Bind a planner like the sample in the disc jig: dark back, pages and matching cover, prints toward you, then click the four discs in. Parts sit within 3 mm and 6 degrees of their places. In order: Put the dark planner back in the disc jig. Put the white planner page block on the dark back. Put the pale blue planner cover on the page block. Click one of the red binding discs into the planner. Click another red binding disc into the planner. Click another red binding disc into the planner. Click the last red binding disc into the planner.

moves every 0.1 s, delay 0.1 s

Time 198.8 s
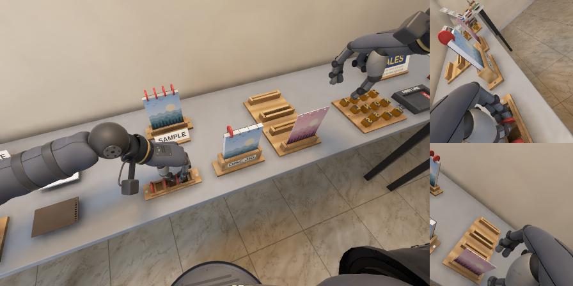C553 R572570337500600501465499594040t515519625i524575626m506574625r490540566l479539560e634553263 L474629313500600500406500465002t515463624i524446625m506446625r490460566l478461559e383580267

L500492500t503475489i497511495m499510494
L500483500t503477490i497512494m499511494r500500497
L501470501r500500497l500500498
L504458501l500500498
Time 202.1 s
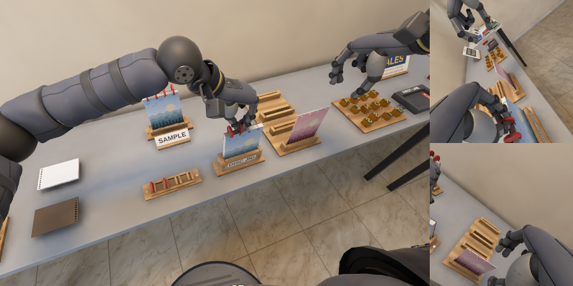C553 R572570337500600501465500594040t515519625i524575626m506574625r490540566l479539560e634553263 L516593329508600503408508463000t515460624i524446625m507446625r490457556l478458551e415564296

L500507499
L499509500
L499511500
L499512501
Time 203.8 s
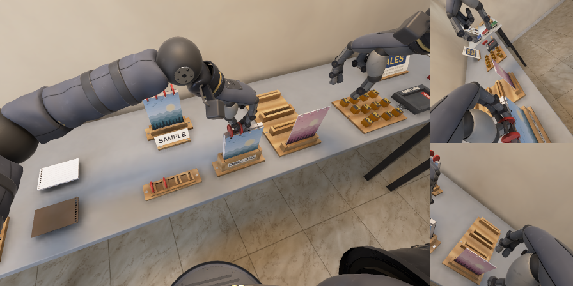C553 R572570337500600501465499594040t515519625i524575626m506574625r490540566l479539560e634553263 L516593329508600503408508463000t515460624i524446625m507446625r490457556l478458551e415564296

L500502500t500501500i500499500m500499500
L501500500t500502500i500497500m500497500
L501500500500500502500t500503499i500496499m500496499
L501498501499500503500
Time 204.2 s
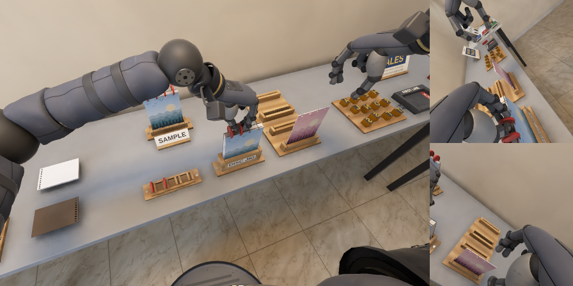C553 R572570337500600501465499594040t515519625i524575626m506574625r490540566l479539560e634553263 L516594329508600503408508463005t515463624i524444626m507443625r490457556l478458551e415564296

L501491501t500502500
L500484500
L495478497
L489476495500500501500i500498500m500499500r500501502l500501501e492484499
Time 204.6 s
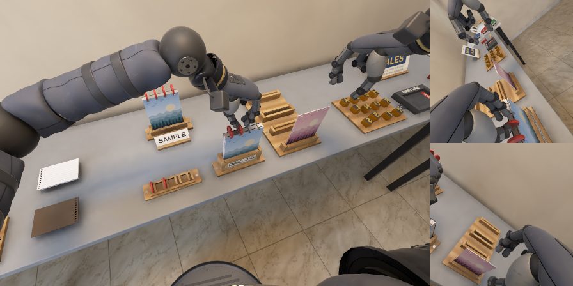C553 R572570337500600501465500594040t515519625i524575626m506574625r490540566l479539560e634553263 L516589329505600502407506463010t515466624i524441625m507441624r490457556l478458551e417561297

L476483491r500502506l501502505e479488493
L464493487t500501501m499499501r500501504l500501504
L455500484499501501500i500499501r500503505l501502504
L452504482t500501500r500502504l501502503
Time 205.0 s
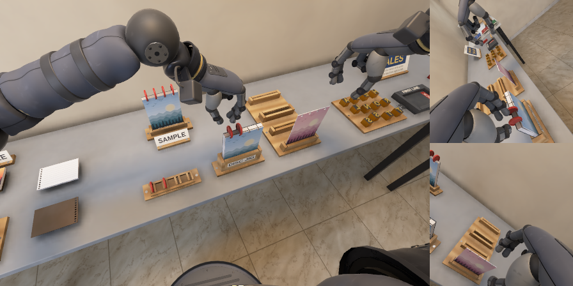C553 R572570337500600501465499594040t515519625i524575626m506574625r490540566l479539560e634553263 L504583325504600502407505463012t515466624i524440625m507440625r490459560l478460555e408557294

L453512482l501501503
L456521483499501501500
L462531485499501502500r500500502l500500501
L466538487l500500501
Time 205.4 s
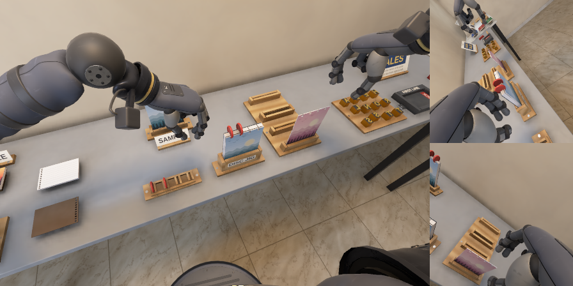C553 R572570337500600501465499594040t515519625i524575626m506574625r490540566l479539560e634553263 L485590318503600501407503464013t515467624i524439626m506440625r490461564l479461558e391562282

L469541488499501502500r500499502l500500501e475515469
L470542488e478513469
L474541489e483514471
L479540491500500501500e487513475
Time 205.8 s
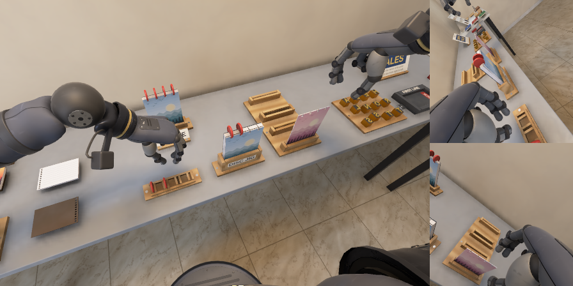C553 R572570337500600501465500594040t515519625i524575626m506574625r490540566l479539560e634553263 L471607312501600500406501465013t515467624i524439626m506440625r490460566l478461559e380569269

L486536495
L493533498l501500501
L498527499
L500522500
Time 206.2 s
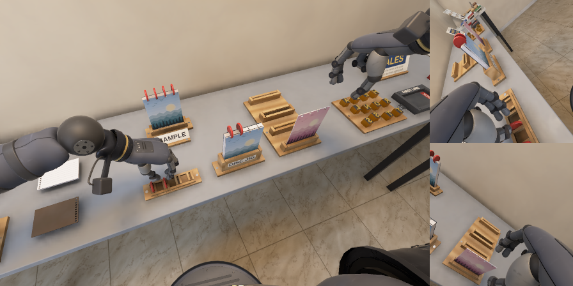C553 R572570337500600501465499594040t515519625i524575626m506574625r490540566l479539560e634553263 L466623310500600500406500465013t515467624i524439626m506440625r490460566l479461560e376575260

L500515500
L500510500
hold
L500501500
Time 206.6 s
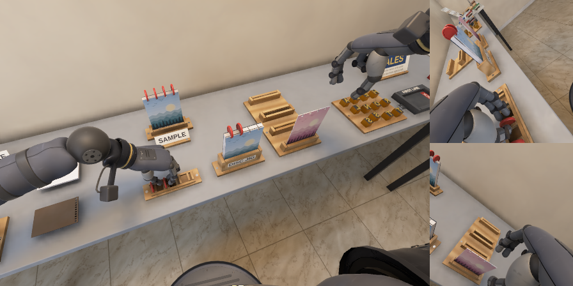C553 R572570337500600501465500594040t515519625i524575626m506574625r490540566l479539560e634553263 L466629310500600500406500465013t515467624i524439626m506440625r490460566l479461560e377578259

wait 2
Lt500496501i500506500m500505500
L500501499
Lt500495500i500507500m500505500
Lt500494500i499507500m500506500
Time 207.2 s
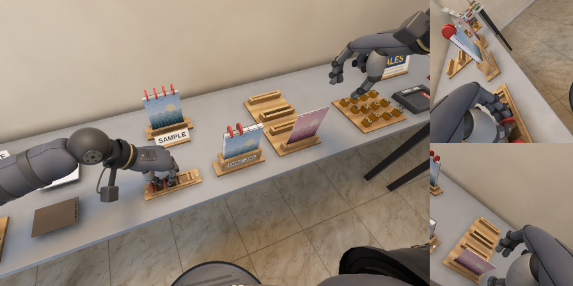C553 R572570337500600501465500594040t515519625i524575626m506574625r490540566l479539560e634553263 L466629310500600501406500465005t515464625i524444626m506444626r490460566l479461560e377578259

Lt500494499
Lt501490497i498505498m500504498r500500499l500499499
Lt502480492i498509496m499507495r500500497l500500498
L499499500t503473487i497513493m499511492l501500497
